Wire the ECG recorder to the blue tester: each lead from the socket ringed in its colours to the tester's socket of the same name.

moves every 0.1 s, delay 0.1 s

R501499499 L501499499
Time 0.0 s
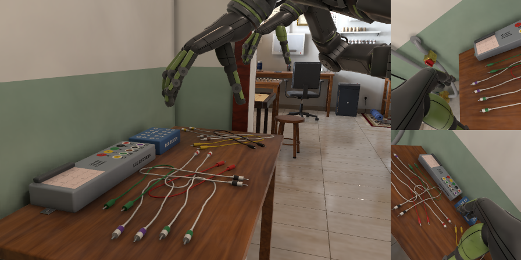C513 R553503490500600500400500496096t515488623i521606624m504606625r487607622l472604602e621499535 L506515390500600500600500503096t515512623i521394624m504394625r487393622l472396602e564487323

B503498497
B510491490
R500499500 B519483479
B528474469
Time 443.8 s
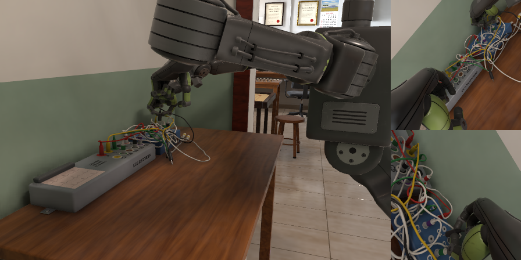C513 R470553534478596520404483477002t517534607i518555609m507545563r490544556l478542551e570503569 L489532459501600500577500436013t517473606i518433608m507456574r490460566l479461560e499489366

R501514500t502514492
R500510500
R501506500t502515492i503485491
R501502500i503485490
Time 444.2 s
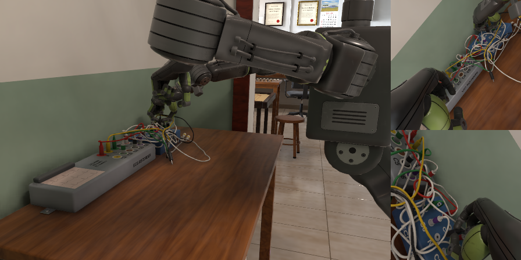C513 R470559535476595520405481477002t517534607i519555609m507545563r490544556l478542551e570506569 L489532459500600500577500436013t517473606i518433608m507456574r490460566l479461560e499489366

R501500500t502516491i503484490
Ri503484489
hold
Rt502517490i503483488
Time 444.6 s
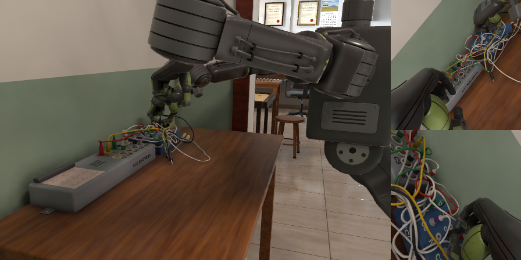C513 R470559535476595520405481477002t517534607i519555609m507545563r490544556l478542551e570507569 L489532459500600500577500436013t517473606i518433608m507456574r490460566l479461560e499489366

R501500499
R501502499t502518490
R501504499t502518489i503482487
R501505500
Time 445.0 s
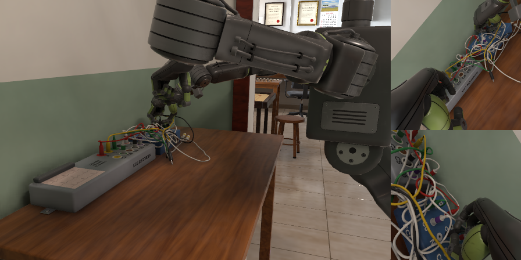C513 R470560534476595520405481477001t517534607i519555609m507545563r490544556l478542551e570507569 L489532459500600500577500436013t517473606i518433608m507456574r490460566l479461560e499489366

R502505500t502519489
R502504500i504481487
Rt503521487i504480485
R501504500i504479485
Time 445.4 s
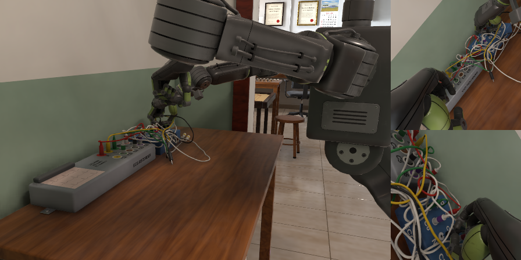C513 R470561534476595520405481477001t517534607i519555609m507545563r490544556l478542551e570508569 L489532459500600500577500436013t517473606i518433608m507456574r490460566l479461560e499489366

Ri505479485
hold
R501503501
R501498501
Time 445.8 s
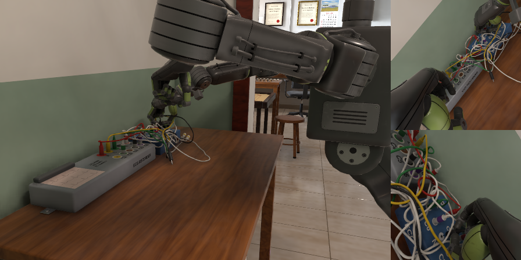C513 R470561534476595520405481477001t517534607i518555609m507545563r490544556l478542551e570508569 L489532459500600500577500436013t517473606i518433608m507456574r490460566l479461560e499489366

R501494500499500499500
R501492500499500499500
R502493500500500498500
R502496500499500495500
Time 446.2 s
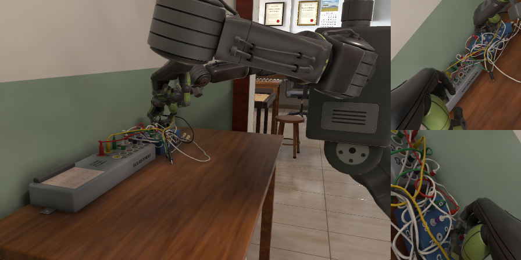C513 R470559534478596519404482477001t517534607i518555609m507545563r490544556l478542551e570507569 L489532459500600500577500436013t517473606i518433608m507456574r490460566l479461560e499489366

R500499499497500492500e490489494
R500502499497500492500
R500503499498500494500
R501505499
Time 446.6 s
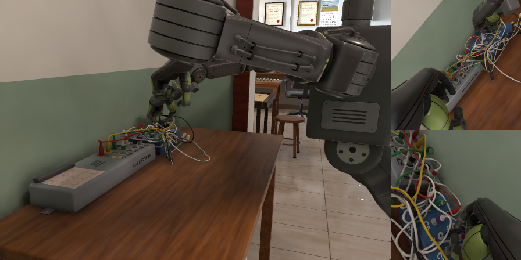C513 R470560534488598516403491477001t517534607i518555609m507545563r490544556l478542551e568504567 L489532459500600500577500436013t517473606i518433608m507456574r490460566l479461560e499488366

R502504500
R502504500
R501503500
hold
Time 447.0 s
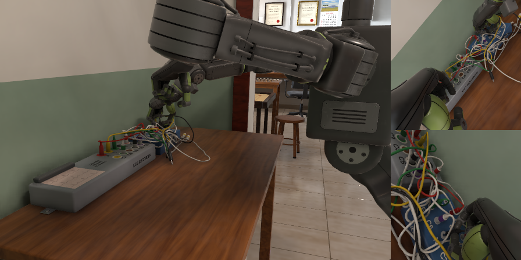C513 R470562534489598516403493477001t517534607i518555609m507545563r490544556l478542551e567504567 L489532459500600500577500436013t517473606i518433608m507456574r490460566l479461560e499488366

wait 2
R502504500
R502507500
R502509500
R501510500
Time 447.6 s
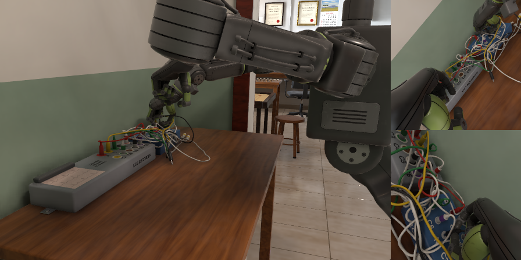C513 R470562534489598516403492477001t517534607i518555609m507545563r490544556l478542551e567505567 L489532459500600500577500436013t517473606i518433608m507456574r490460566l479461560e499488366

R502511500
R502513500
R502515500
R502517500
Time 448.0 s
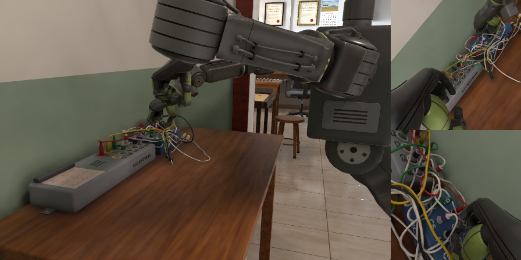C513 R470564534488598516403492477001t517534606i518555609m507545563r490544556l478542551e567506567 L489532459500600500577500436013t517473606i518433608m507456574r490460566l479461560e499488366

R502516500
R502518501
hold
R502518501
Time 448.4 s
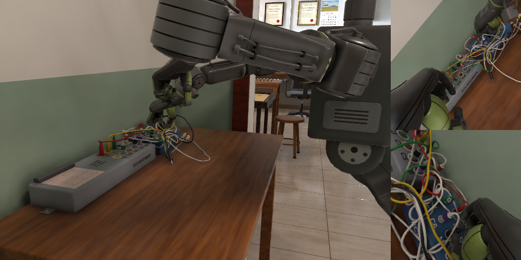C513 R470565534487598516403491477001t517534606i518556609m507545563r490544556l478542551e567507567 L489531459500600500577500436013t517473606i518433608m507456574r490460566l479461560e499488366

hold
hold
R500501501t503518491i504482488m500500501r500499501l500500501
R501501500t501505499i501498497m500499505r500498504l500500503
R501502500t499487503i498518501m500499506r500498507l501498506
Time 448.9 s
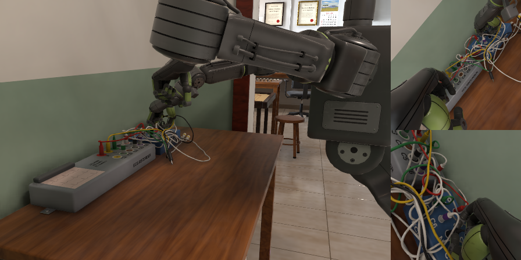C513 R470565534489598516403493477001t517534607i519555609m507545563r490543556l478542551e567507567 L489532459500600500577500436013t517473606i518433608m507456574r490460566l479461560e499489366

Rt498481503i497523502m500500506r500498508l501498507
Rt497479502i496526502m499500508
Rt498484500i497518500m499500509r500499503l500499503
Rt499490499i498512499m499500510
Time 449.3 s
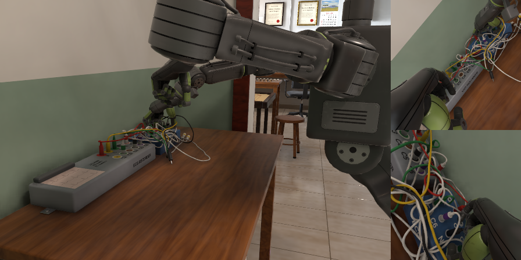C513 R471565534489598516403492477032t515515609i515579610m506543570r490540565l479540558e567507567 L489532459500600500577500436013t517473606i518433608m507456574r490460566l479461560e499488366

Rt500494499i499507499m500501508r500500501
R500500499t500498499m500502507
R500499498i500502500
R500498498t500502500i500500501m500502504
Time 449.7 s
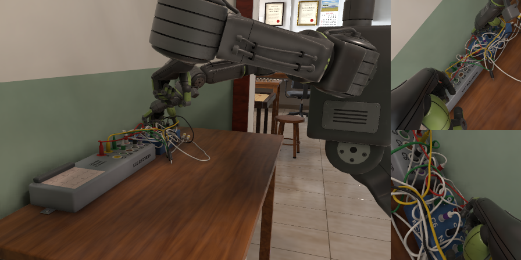C513 R471565534489598516403492478042t515508609i515586609m506543576r490540566l479539559e567507567 L489532459500600500577500436013t517473606i518433608m507456574r490460566l479461560e499488366

R500497497t500503500i500499501m500502503
R501494495t500503500i500498501
R502491494t500503501i500497501m500502502
R502487493t500503500i500497500m500502501 L501499499
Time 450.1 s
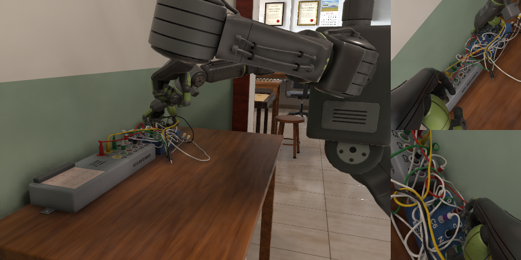C513 R471563533489598516403493478038t515511609i515584610m506543577r490540566l479539559e567506567 L489532459500600500577500436013t517473606i518433608m507456574r490460566l479461560e499488366

R503484492t501502500i500497500
R504481492m500500497
R505480493t501501500m500499497
R506479492i500499500
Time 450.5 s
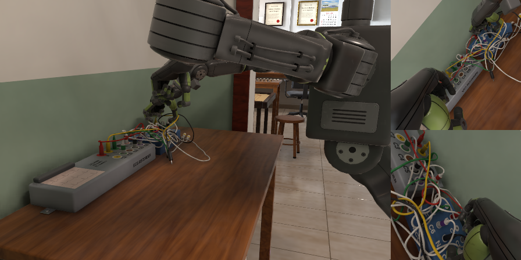C513 R472557530489598516403493477034t515514609i515581611m506545576r490540566l479539559e567504567 L489532459500600500577500436013t517473606i518433608m507456574r490460566l479461560e499488366

R506479492t501500501e499487499
R505479492
R505480492t501498501
R505481493t501498500
